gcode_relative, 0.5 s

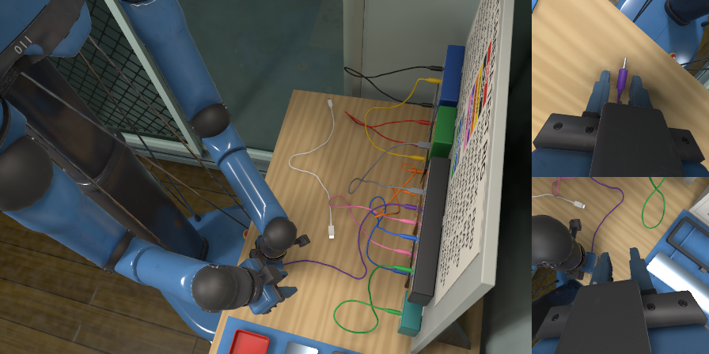R 427 -184 244, 34 34 -88, 72 -70 0, 28. L 315 -110 16, -31 -16 -94, -46 89 -1, 30. Base. Camera 599 -381 1156, -27 41 -87, 95 28 -16

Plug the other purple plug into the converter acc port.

T2 G91 G1 X0.3 Y-0.2 Z0.1 A0.0 B0.0 C0.0 S0.2
